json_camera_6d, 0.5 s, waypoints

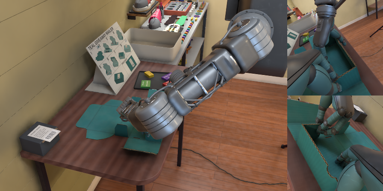R 82 121 1449, 9 83 54, -97 20 -15, 96, tips 15 -11 123, 21 101 125, 4 102 124, -12 102 122. L 20 161 1336, 18 85 50, -25 53 -81, 0, tips 16 -38 124, 21 -50 126, 5 -51 124, -12 -46 121. Base. Camera 1741, -2 -84 -54
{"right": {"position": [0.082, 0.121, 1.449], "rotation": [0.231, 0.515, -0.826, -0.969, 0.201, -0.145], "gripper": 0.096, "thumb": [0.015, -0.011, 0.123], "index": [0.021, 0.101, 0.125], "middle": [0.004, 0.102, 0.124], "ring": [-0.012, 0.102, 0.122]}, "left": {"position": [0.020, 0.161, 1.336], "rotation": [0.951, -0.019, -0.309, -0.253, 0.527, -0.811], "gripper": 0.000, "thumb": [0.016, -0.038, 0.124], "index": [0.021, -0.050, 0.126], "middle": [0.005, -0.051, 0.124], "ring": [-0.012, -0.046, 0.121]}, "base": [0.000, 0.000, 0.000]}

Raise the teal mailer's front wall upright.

{"right": {"position": [0.080, 0.132, 1.455], "rotation": [0.233, 0.514, -0.826, -0.966, 0.223, -0.133], "gripper": 0.074, "thumb": [0.015, 0.002, 0.126], "index": [0.021, 0.097, 0.126], "middle": [0.004, 0.098, 0.126], "ring": [-0.012, 0.095, 0.122]}, "left": {"position": [0.022, 0.164, 1.335], "rotation": [0.950, -0.017, -0.311, -0.256, 0.526, -0.811], "gripper": 0.000, "thumb": [0.016, -0.058, 0.116], "index": [0.020, -0.038, 0.121], "middle": [0.005, -0.047, 0.123], "ring": [-0.012, -0.045, 0.121]}, "base": [0.000, 0.000, 0.000]}
